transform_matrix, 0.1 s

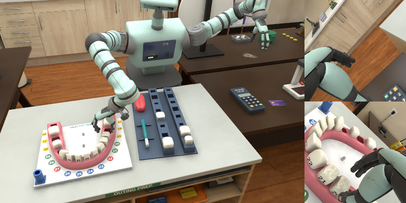R 619 -363 91, 0 -1 -100, -30 -95 1, 41, tips 12 12 104, 18 66 106, 3 65 105. L 417 414 293, 0 0 -100, -100 0 0, 81, tips 13 10 103, 18 -89 104, 3 -90 105. Base. Camera 1347 -363 733, -79 21 -58, 26 97 0
right matrix: 0.955 -0.297 -0.003 0.619 -0.297 -0.955 -0.011 -0.363 0.001 0.011 -1.000 0.091; gripper: 0.041; thumb: 0.012 0.012 0.104; index: 0.018 0.066 0.106; middle: 0.003 0.065 0.105
left matrix: 0.000 -1.000 -0.002 0.417 -1.000 0.000 0.000 0.414 0.000 0.002 -1.000 0.293; gripper: 0.081; thumb: 0.013 0.010 0.103; index: 0.018 -0.089 0.104; middle: 0.003 -0.090 0.105
base: 0.000 0.000 0.000

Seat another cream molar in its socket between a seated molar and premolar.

right matrix: 0.920 -0.393 -0.009 0.610 -0.393 -0.920 -0.009 -0.359 -0.005 0.011 -1.000 0.107; gripper: 0.044; thumb: 0.012 0.011 0.104; index: 0.018 0.067 0.106; middle: 0.003 0.067 0.105
left matrix: 0.000 -1.000 -0.002 0.417 -1.000 0.000 -0.001 0.414 0.001 0.002 -1.000 0.293
